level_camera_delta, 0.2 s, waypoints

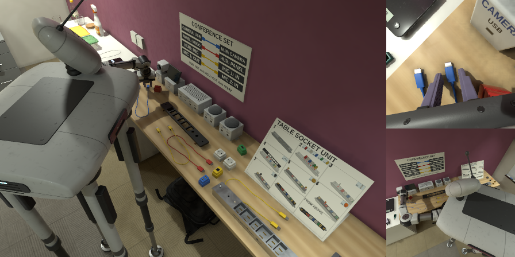R -301 986 1489, -4 94 34, 100 1 10, 29. Base. Camera 1007, 0 68 73, 100 0 0

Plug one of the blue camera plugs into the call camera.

R500504500500500500500
